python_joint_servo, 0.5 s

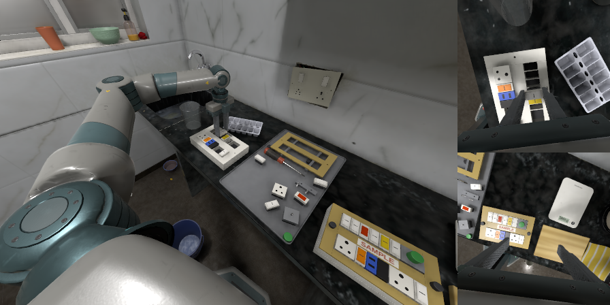R joints 107 70 -80 123 -70 108 -123, 440 -382 1090, 0 0 -100, 0 -100 0, 128. L joints 89 58 -89 94 -90 91 -66, 621 415 919, 0 0 -100, 98 -21 0, 45. Torso joints 660. Base. Camera 123 45 1388, 59 39 -71, 55 -84 0
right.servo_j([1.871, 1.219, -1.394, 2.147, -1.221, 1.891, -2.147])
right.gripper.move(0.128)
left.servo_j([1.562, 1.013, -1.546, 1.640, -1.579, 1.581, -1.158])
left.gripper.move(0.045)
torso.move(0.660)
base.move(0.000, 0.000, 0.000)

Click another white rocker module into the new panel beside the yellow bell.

right.servo_j([1.870, 1.215, -1.395, 2.143, -1.223, 1.891, -2.147])
left.servo_j([1.505, 1.012, -1.558, 1.635, -1.612, 1.522, -1.161])
left.gripper.move(0.035)
